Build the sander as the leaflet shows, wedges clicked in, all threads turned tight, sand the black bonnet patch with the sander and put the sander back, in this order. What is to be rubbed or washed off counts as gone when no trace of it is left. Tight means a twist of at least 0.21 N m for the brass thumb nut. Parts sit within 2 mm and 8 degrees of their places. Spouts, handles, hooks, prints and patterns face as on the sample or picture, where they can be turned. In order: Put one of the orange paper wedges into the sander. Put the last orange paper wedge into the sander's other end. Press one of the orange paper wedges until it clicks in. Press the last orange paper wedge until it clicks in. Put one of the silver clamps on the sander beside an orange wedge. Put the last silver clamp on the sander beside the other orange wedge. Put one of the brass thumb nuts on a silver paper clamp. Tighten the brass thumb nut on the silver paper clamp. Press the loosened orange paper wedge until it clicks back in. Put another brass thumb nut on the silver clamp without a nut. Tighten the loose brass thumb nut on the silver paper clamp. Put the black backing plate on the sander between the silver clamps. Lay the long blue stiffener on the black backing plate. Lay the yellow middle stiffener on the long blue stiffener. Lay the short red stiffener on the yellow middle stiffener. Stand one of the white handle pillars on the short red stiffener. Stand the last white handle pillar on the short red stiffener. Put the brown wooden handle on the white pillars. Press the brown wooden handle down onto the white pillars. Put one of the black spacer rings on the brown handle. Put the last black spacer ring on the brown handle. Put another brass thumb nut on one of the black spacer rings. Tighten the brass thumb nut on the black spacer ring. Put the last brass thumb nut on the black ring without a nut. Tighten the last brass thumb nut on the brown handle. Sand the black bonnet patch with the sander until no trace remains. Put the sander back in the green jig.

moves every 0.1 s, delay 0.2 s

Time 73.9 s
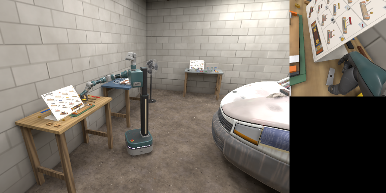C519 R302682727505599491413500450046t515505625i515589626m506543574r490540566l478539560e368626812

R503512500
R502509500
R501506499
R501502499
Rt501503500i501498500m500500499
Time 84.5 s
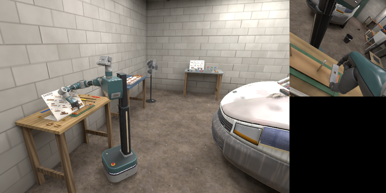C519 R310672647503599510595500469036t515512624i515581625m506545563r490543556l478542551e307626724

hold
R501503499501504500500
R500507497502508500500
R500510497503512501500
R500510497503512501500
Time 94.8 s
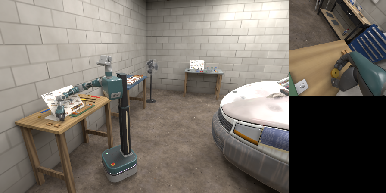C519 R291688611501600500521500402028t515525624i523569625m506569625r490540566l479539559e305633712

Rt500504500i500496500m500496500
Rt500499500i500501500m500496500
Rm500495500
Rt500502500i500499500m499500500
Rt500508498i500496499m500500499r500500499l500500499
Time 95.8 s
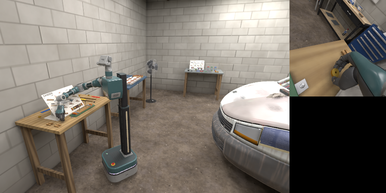C519 R291688611501600500521500402020t514529624i524565625m506563625r490540563l479539557e305633712

Rt502510497i499494498m500495498r500500497l500500498
Rl500500498
R502498500t501511497i499494498r500501497l500501498
R502490500500498501500l500501498
R501482500500496501500i499493498
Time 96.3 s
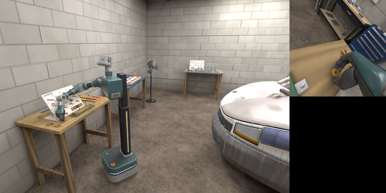C519 R291688611501600500521500402019t515529624i524565625m506562625r490540559l479540554e305633712

R501476500500490500500t501512497r499501499l500501499
R501474500500484500500l500501499e495489492
R503472502499481500500r500501499
R504472504500480500500r500501499
R505473507500480500500
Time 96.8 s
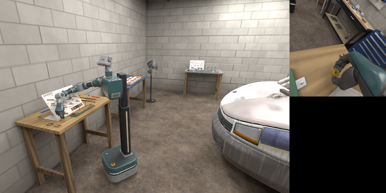C519 R291680611500600500533500406019t515530624i524565625m506562625r490542557l478541551e304630711

R506474509500480500500t502514496i498492498m499494498r500501499
R507475512500481500500
R508477514500481500500
R508478514500480500500i499492498m500495498
R508478514500480500500
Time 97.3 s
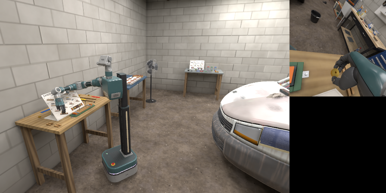C519 R293667615500600499563499422019t515530624i523565625m506562625r490543556l478542551e302626708

R510480515501480500500e498489498
R511482518500480500500
R512487521500480500500
R513491523500481500500
R513495523501481500500
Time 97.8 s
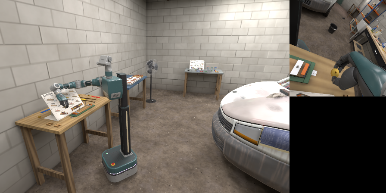C519 R297657622500600499585499448019t515530624i523565625m506561625r490543556l478542551e301621707

R513498524501480500500
R514500524500480500500
R514500524500480500500t500514497
R514500524500481500500
R513501523501481500500e502497509
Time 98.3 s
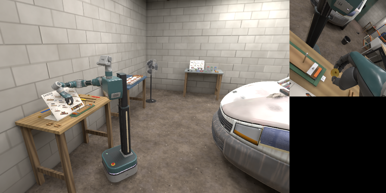C519 R303655634500600499598500480019t515530624i523565625m506561625r490543556l478542551e302621711

R513507521501480500500e502495510
R511513518501480500500e501494507
R508520512500480500500e499494500
R504523506500481500500e498495495
R503525501500481500500e497496491
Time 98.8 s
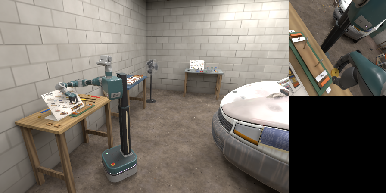C519 R309658645500600500599500514018t514530625i523565625m506562625r490543556l478542551e303619715

R502524499500483500500e497498489
R502521499500488500500e498500492
R501516500500493501500
R501509500
R501503500500499500500
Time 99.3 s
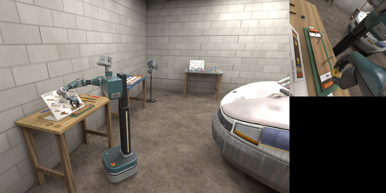C519 R309669647501600500591500543018t514530625i523565625m506562625r490543556l478542551e302618711

hold
Rt502514496
hold
R502503499500500501500
R503509499501500502500
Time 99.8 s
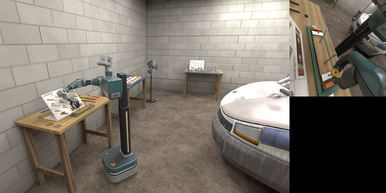C519 R309672647501600500589500545018t514530625i523565625m506562625r490543556l478542551e302619711

R503513499
R502511499
R502509499
R502507500500500501500
R502506500
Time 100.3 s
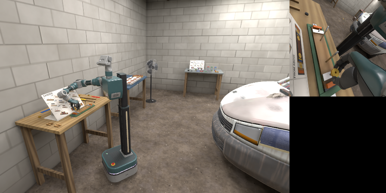C519 R310676647499600501589501545018t515530625i523565625m506562625r490543556l478542551e302620710

hold
hold
hold
R501501499
R501504499
R501505500
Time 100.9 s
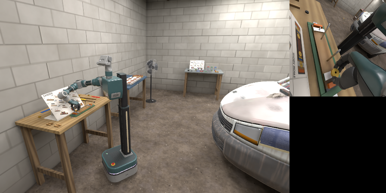C519 R310679647498600501589501545018t515530625i523565625m506562625r490543556l478542551e302621710

R501504500
R501502500
hold
hold
R501499500500500499500t502519494i499489497m500493497
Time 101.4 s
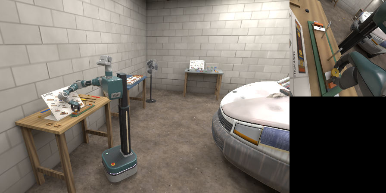C519 R310681647498600501589501545018t515530625i523565625m506562625r490543556l478542551e302622710

R501498500499504499500t503520493i498488496m500492497
R501498500499521499500t503522492i498486496m500490496
R501498500499540500500e507497528
R501499501500551500500
R501498500500553500500
R502499500500553500500
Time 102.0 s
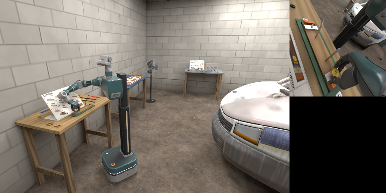C519 R310680647500600500598500520018t514530624i524564626m506561625r490543556l478542551e303622716

R501498500500553500500
R501499500500553500500e522490542
R501499500500553500500
R502499500500553500500
R502499500499550500500
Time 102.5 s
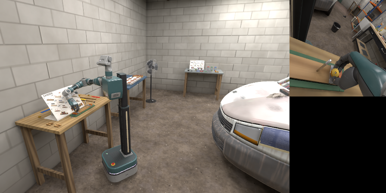C519 R309681647500600501576501435018t514530624i524564626m506561625r490543556l478542551e312620736

R502498500499533501500
R502498499499514501500
hold
R502499499500500500500
R502499500t505522493
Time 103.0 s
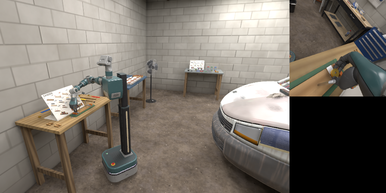C519 R309680647500600500521500402018t514530624i524564626m506561625r490543556l478542551e320616748

hold
hold
Rt503513497i499493498m500495498
Rt500501500i500499500m500499500
Rt500499500i500501500m500501500
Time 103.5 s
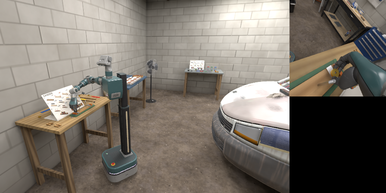C519 R309680647500600499521500402018t514530624i524564626m506561625r490543556l478542551e321616748

R502499500500499500500t500499500i500502500m500502500
Rt500499500i500502500m500502500
Rt500498500i500503500m500503500
Rt500496500i500504500m500506500r500499502l500499501
Rt501497500i500503500r500498506l501498505
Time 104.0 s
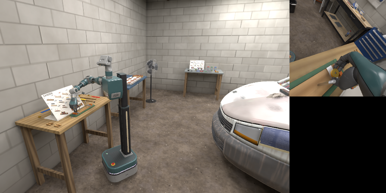C519 R309680647500600499522500402023t514527625i524567626m506564626r490543556l478542551e321616748

Ri500501500m500503500r500499505l500499504
Rr500499503l500499503
Rr500500502l500500502
R501500500501500500500r500500502
R501500500501489500500t500501500r500500502l501500502
R501500499500470500500r500500502
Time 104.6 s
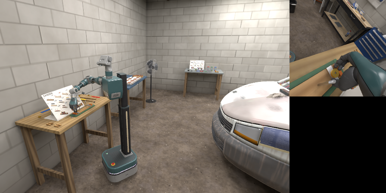C519 R309680647500600500522500402031t515524625i524570626m507569625r490541562l478540556e321616748

R501499499500454500500r500500502l500500502
R501499499500446500500r500500502e476508465
R501499499499443500500
R501499499499441500500r500499501
R502500499500441500500l501499501e477506450
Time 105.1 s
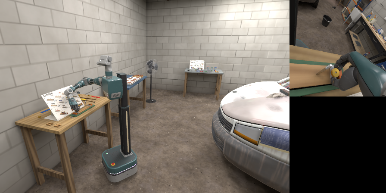C519 R309680647500600500575500434030t515525625i524570626m507569625r490541565l478540559e314619739

R502499499500441501500
R501500500500441501500
R501500500500441501500e487498455
R501500500501448501500e489487461
R501499500501468501500
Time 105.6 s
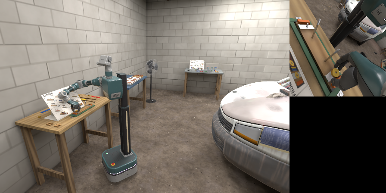C519 R310680647500600499596500529030t515525625i524570626m507569625r490540566l479539560e304622716

hold
hold
R501500500500500500500
hold
Rt500503500i500497500m500498500
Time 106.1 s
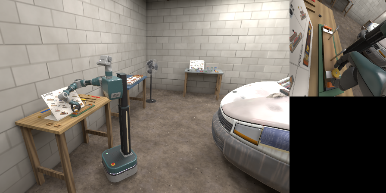C519 R310680647500600500578500562030t515525625i524570626m507569625r490540566l479539560e301619707

R502499499t500507500i500493500m500495500
R504499498m500495500
Rt500506500m500497500
Rt500507498i499495499m500497499
R502500499500501500500t500515495i498492497m499494497r500500498l500500498
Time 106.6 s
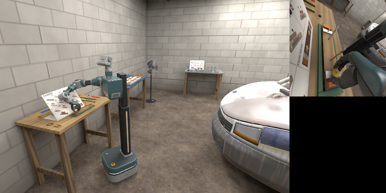C519 R310680647500600500578500563022t516529625i524565626m507566626r490540566l479539560e301619706

R502500499500502500500t501522492i498488496m499490496r500500497
R502500499500517500500t501522492i498487496r500500497l501500497
R502499499500538501500t501522492m500490496r500500497e505500524
R501499499500554501500r500500497l501501497
R501499500500559500500i497487496r500500497
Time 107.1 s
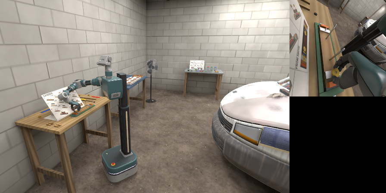C519 R310680647500600500586500551019t516531624i525564626m506565625r490540563l479539557e301619707

R501500500500559499500e517498549
R501499500500559500500t502521493i497488496r500500497l500500498
R501499500500559500500t502516495i498491497m500493497l500500498
R501499500500559500500r499501498l500500498
R501499500500557500500m500493498l500501498
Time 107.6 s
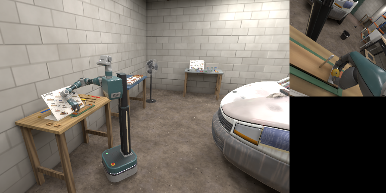C519 R310680647500600501589501455019t514530624i524563626m506565625r491540559l479540553e308619728

R501500500500554501500t503517495r499501499
R501499500499543500500t503518495r500501499l500501499
R501499499499524500500r500501499
R501499499r500502499l500501499
hold
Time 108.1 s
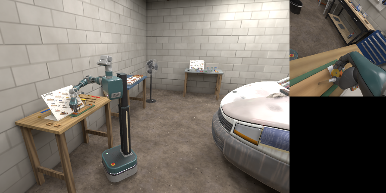C519 R310680648500600500523500403019t514530624i525563626m507565625r490541557l479541551e319616747

Rt504520494i498490497m499492497
Rt503517495i498491498m500493497
Rt501507498i499497499m500497499
Rt500499500i500501500m500501500
Rt500499500m500501500
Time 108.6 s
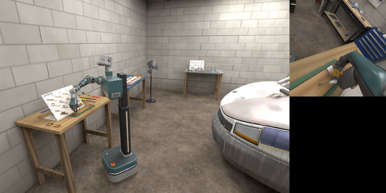C519 R310680647500600500521500402020t514529625i525564626m506565625r490543556l478542550e320615748

R501500500501497500500t500499500i500502500m500502500
R501500500501481500500t500498500i500502500m500503500e492500491
R501500499500463500500t500495500i500505500m500505500r500499501l500499501
R501499498499450500500t500496500i499504500m500503500r500498504l501497503
R502500498499444500500i499502500m500501500r500499503l501498505e475506462
R502499498500442500500t501500500m500499500r500499507
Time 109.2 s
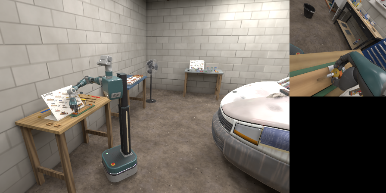C519 R309680647500600500551500414030t514525625i525569626m506570625r490542557l478541551e317616744

R502499498500441500500l500500502
R503500499500441500500l500501503
R503500500500440500500r500500502l500500503e482502451
R502500500500441501500r500500502
R502500500500441501500
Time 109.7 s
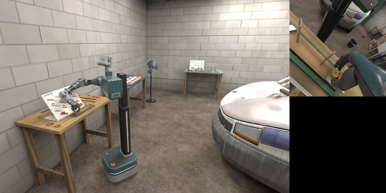C519 R310680647500600499600500497031t515524625i524570626m506570625r490540564l478540557e305619723

R502500500501455501500l500500501
R502500500501477501500
R501500501501494501500
Rl501500501
hold
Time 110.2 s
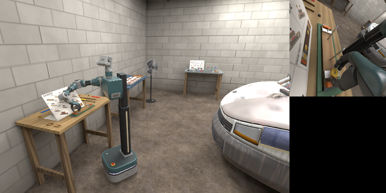C519 R310680646500600500578500563031t515524625i524570626m506570625r490540566l478539559e301620706

R501500499t500505500i500495500m500496500
R500500499t500507500i500493500m500495500
R500500500499501500500i500493500m500495500
Rt500501500i500498500m500495500e500496502
Rt500500499m500495500
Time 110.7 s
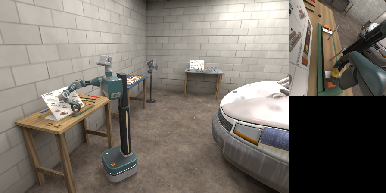C519 R310680647500600500578500563022t515528625i524565626m506566625r490540566l479539560e301620706

R501500500500501501500m500497500
R500500499500506501500t501512497i499492498m500497498r500500499l500500499
R500499500500525500500t502520495i498488497m500493497r500500497l500500497
R500499500500545500500t503524492i498486495m499490495
R500499500500557500500t503522493i498485495r500500497l501500497e511502541
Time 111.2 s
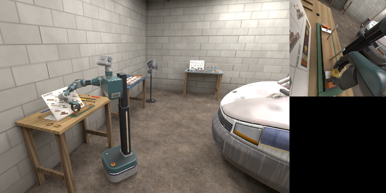C519 R310680647499600500582501558019t514529624i524564626m506563626r490540566l479539559e301619707

R500499500500559500500t504522493r500500497
R500499500500559500500t505522493r500500497l501501498e518495549
R501499501500559500500t506522493r500500497l500500498
R501499501500559500500
R501499501500559500500r500501497l500500498
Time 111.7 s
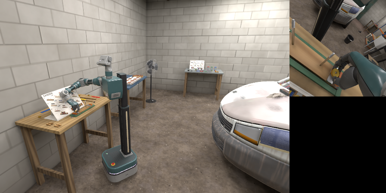C519 R309681647499600500594501466017t513530624i525563626m506562625r490540561l479540555e306619725

R502499501500556500500
R502500501499552500500
R503499500499536500500r499501498l500501499
hold
hold
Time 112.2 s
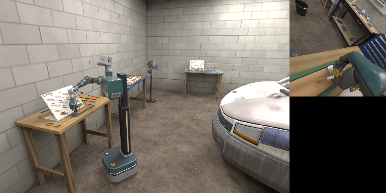C519 R309681648500600500527500404017t513530624i525563626m506562625r490541558l479540553e318616746

Rt506522492i496486495r500502499l500501499
hold
Rt503514496i498491497m500495498r500501500
Rt500503500i501498500m500499500r500499500l500499501
Rt499499500i501500500m500501500
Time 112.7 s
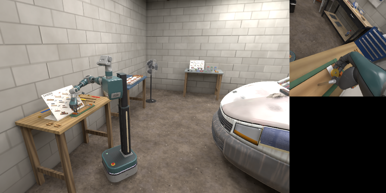C519 R309681648500600500521500402018t515530624i524564626m505561625r490543556l478542551e320615748

Rt499499500i501501500m500502500r500499500
R501500500500492500500t499499500i500502500m500502500
R501500500500474500500t500498500i500503500m500503500e489499487
R501500499500457500500t500496499i499506499m500505500r500499502l501500502
R501499498500447500500t501497500i499504499m501506500r500499504l501499504
R502500498499443500500i499502499m501503500l500499503
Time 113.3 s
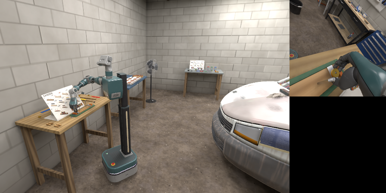C519 R309681648500600500534500406024t514527625i526567626m505565625r490542556l478541552e319615746

R502499498499441501500t501500500i499499500r500499506l501498503
R502499498500441501500l501499503e477506452
R502499499500441501500r500500504
R502500499501441500500r500500502l500500502e483499453
R502500500501441501500
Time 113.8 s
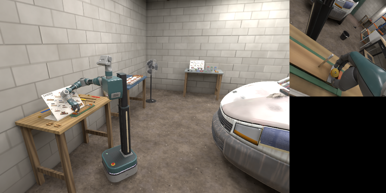C519 R309680647500600499597500474030t515524624i524570625m506569625r490540564l479539557e307619726

R502500500501444501500r500500501l500500501
R502500500500463501500
hold
R500500501500497501500
hold
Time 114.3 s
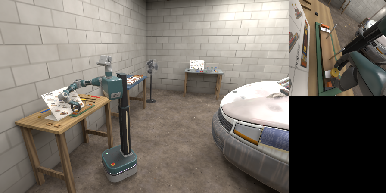C519 R310680646500600499579500561030t515524624i524569625m506569625r490540566l479539559e301619707

hold
R502499500501501500500t500505500i500495500m500495500
hold
R501499501501501500500t500505500i500494500m500495500
Rt500499500i500499500m500495500
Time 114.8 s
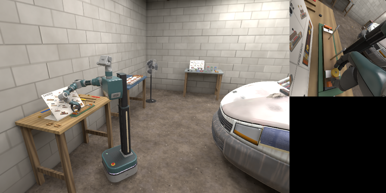C519 R310681647500600500578500563028t515525624i524568626m506568625r490540566l479539559e301619707

R501500500500501500500t501505499i499497499m500498499
R501500500500505500500t502514496i499494498m500495497r500501498l500501498
R501500500500523501500t502520494i499491497m499493496r500500497l501500497e503499515
R501499500500544501500m499492497r500500497l501501497
R500499500500556500500i498491497m499491497r500500497l501501497e510497540
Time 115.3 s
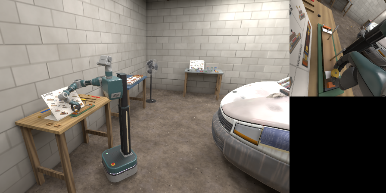C519 R310680647500600500580500560021t515528624i524564625m507564625r490540565l478539559e301620707

R500499500500559500500t503519494i498490497r500500497
R500499500500559500500t504520493m500490496r500500497l500500498
R501499501500559500500i498490497r500500497l500500498
R501499501500559501500l500500498
R501499501500558501500t505520494i498489497r500501497l500501498e526489545
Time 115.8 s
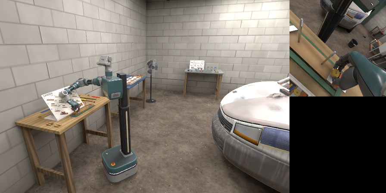C519 R309681647500600501597500477019t513530624i524564625m506564625r490540560l479540554e306619725

R502499501500556501500
R502499501500553500500
R502499500499537500500r499501499l500501499
R502499500499518501500
hold
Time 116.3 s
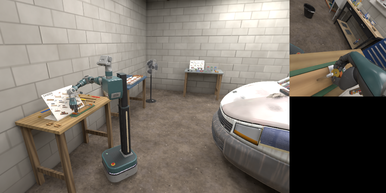C519 R309681648500600501535501406019t514530624i525564625m506564625r491541557l479541552e318615746

hold
R502499499500499500500t503518494i497490497m500492497r500501500
Rt501508498i499495499m500496499
Rt500499500i501500500m500501500r500499500
R501500500501496500500i500501500r500499500
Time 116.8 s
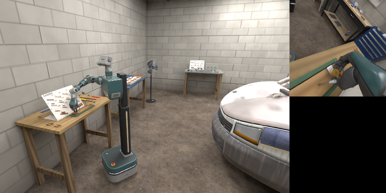C519 R309681648500600500520500402019t515530624i525564625m506563625r490542556l478542551e320614748

R501500500501480500500t500499500i500502500m500502500
R501500499500462500500t500499500i500502500m500502500
R502500498499449500500t500497500i500503500m500503500
R502499498499443500500e474507460
R502499498500441500500r500499502l500499501
